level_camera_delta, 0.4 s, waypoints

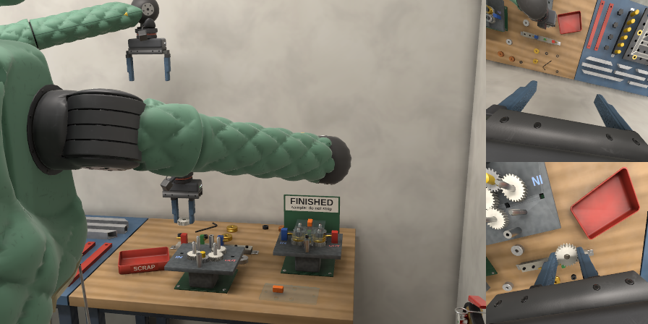R -193 584 1553, 0 100 1, -98 0 20, 37. L -304 178 1759, 0 100 0, -98 0 19, 110. Base. Camera 718, -1 26 97, 100 3 0

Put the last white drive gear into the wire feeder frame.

R550493398499500500490 L500500500 B500500500
